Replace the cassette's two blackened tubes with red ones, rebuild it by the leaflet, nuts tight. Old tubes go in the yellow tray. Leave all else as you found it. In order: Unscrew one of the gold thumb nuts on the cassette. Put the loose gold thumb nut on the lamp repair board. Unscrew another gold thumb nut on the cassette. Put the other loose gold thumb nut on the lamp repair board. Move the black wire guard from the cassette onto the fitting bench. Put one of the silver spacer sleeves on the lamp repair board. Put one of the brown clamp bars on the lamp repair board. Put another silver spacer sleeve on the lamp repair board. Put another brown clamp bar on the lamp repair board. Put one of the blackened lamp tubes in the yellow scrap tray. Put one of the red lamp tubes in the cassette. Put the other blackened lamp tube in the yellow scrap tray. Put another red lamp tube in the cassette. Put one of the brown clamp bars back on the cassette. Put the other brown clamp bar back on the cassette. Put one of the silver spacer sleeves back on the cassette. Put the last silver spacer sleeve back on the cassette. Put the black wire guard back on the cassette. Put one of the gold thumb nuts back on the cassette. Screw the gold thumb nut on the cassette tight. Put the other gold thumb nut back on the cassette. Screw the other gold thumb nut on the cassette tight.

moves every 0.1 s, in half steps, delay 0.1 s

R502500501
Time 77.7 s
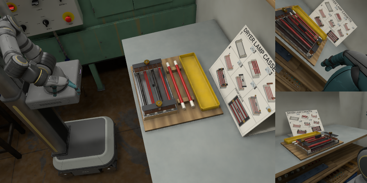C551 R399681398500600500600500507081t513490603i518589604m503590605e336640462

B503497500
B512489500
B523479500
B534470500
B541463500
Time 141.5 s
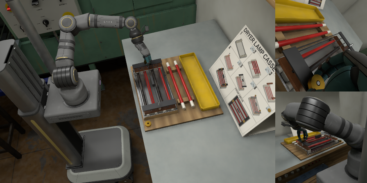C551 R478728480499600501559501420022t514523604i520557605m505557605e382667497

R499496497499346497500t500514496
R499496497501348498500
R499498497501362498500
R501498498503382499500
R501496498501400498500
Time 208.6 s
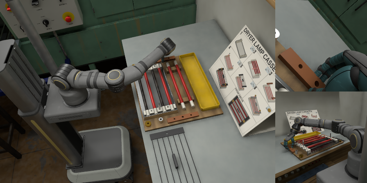C551 R499746500500600500482500598019t513525604i520556605m505556605e444703427

R501498498t500504499i500498499m500498499
Rt500499500i500501500m500501500
R501492498500504500500t500499500i500501500m500501500
R499470497500518500500t500498500i500502500m500502500
R496444494500536500500t500501500i499500500m500499500
R488416474500558500500i500499500m500499500e472446429
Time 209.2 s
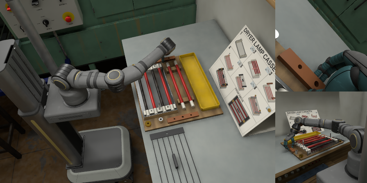C551 R499744499500600500487500599024t513522605i520558605m505558605e444701425

R475404450500572500500t500501500i500498500m500498500e451432402
R457418413500582500500e423426373
R439444385502584501500t500499500
R427472364502584501500
R422490357501584503500e352426382
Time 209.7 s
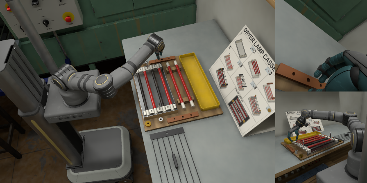C551 R493729486501600500535500594021t513523605i520557605m505556605e429687402

R421498354501584503500e339424406
R421502354501586503500e332430430
R421502354501586503500e327432454
R423506358499586502500e332438476
R434514378499586502500
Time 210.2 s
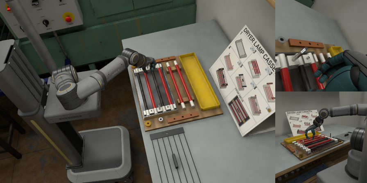C551 R479729460501600500577499564021t513522605i520557605m505556605e403675389

R449524403499582502500
R467536438499562502500
R485540466499538502500
R495532487
hold
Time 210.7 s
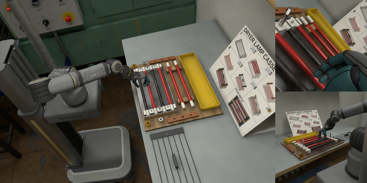C551 R470733442500600500598500520021t513522605i520557605m505556605e383664391

R500506500500502500500
R500502500
hold
hold
R503508499
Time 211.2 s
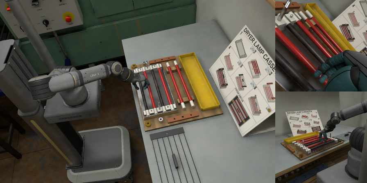C551 R469736442500600500598500518021t513522605i520557605m505556605e383663392

R504518500
R504530500
R502534501t500503500i500498500m500497500
R502528501t500505500i500495500m500495500
R500518500t500505500m500495500
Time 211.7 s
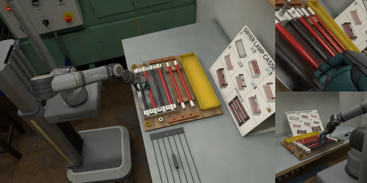C551 R470741442500600500598500518017t513525605i520555605m505554606e386663393

Rt500505500i500495500m500494500
R500504500t500500499i500495500m500499500
Rt500503499i500499500m500498499
R500500500t501509498i500498499m500496498
R500484500t501514496i499496498m500494497
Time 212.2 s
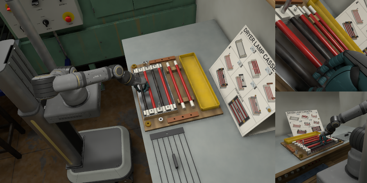C551 R470742442500600500598500518013t513526604i520551606m505551606e386663393

R502462501t501515496i499494498m500493497
R504432500502502496500i499493498m499492497
R511410501502502492500e468508494
R535398505502500487500
R566400511502500486500t501514495
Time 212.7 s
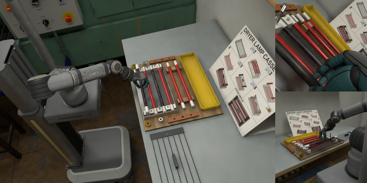C551 R470732442502600500599498517011t513527605i520551605m505550606e383662392

R602426517502500486500
R633454523503500484500
R652480525503500484500e617496533
R661492525502500481500e625510535
R663498526502500481500e627526536
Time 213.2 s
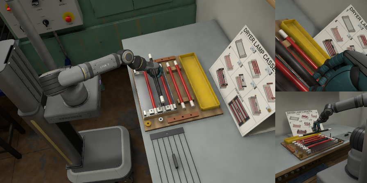C551 R492720446512599502598488517011t513528605i520551605m505550606e394661395

R664500527503500479500e625538539
R664502527503500479500e623550545
R664506527502500481500e618560549
R658516526502500481500e613570556
R648534524502500481500e602576559
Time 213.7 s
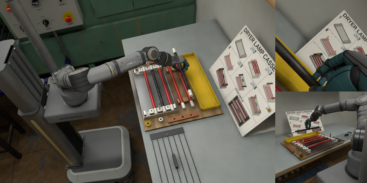C551 R527720452524597505595475517011t513528605i520551605m505550606e423672405

R618568518502502481500e580572551
R584594513500502480500e560568537
R548598507501500483500
R522584504500500487500
R508554502
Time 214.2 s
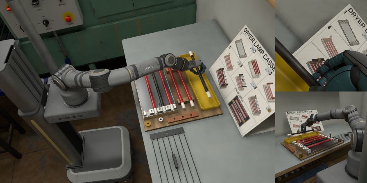C551 R544734454535594506592465516011t513527605i520551605m505550606e435684412

R501528503500500496500
hold
hold
hold
hold
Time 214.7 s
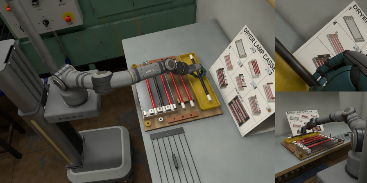C551 R545738455537593506592463516011t513527605i520551605m505550606e435686412

R500504500500496500500
R502508501500494500500
R502516501
R501524503
R500528500
R500528500
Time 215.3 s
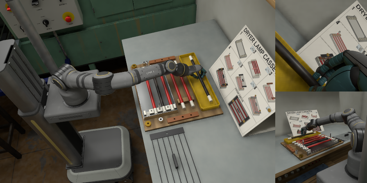C551 R545741455536593507591463518011t513527605i520551605m505550606e436688412

R501522498
R500516500
hold
hold
hold
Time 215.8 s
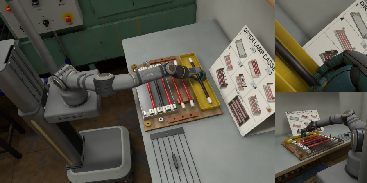C551 R545744455536593507591463518010t513528604i520551605m505551606e436689411

hold
R500500500t501507498i499496498m500496498
R500498500t500499500i500499500m500499500
Ri500501500m500501500
R500492500t500498500i500502500m500501500
R500474500t500498500i500502500m500502500
R498452499498500504500t501500500i500499500m500500499
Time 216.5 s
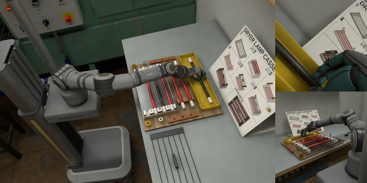C551 R545744455536593507591463518014t513526604i520553606m505553606e436689411

R485432495498502514500t500497500i500503500m500504500
R464426492493502528500m500503500
R428440488494502537500m500503500e467446485
R401464484493500543500
R397492484494502546500
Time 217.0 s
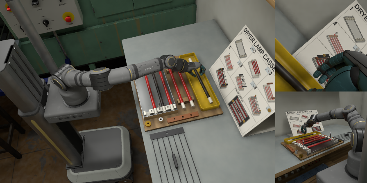C551 R540733454526596504595473518020t513523604i520556606m505556606e434681412

R412514485494502546500
R442532492495502535500
R469538496
R487532498
hold
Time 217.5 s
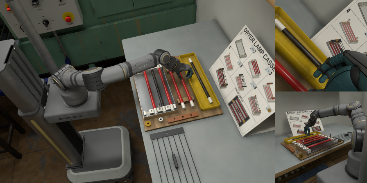C551 R524735451502600500599498517021t513523604i520556606m505557606e429676409

R500508500
hold
hold
hold
R500508500
R500516500
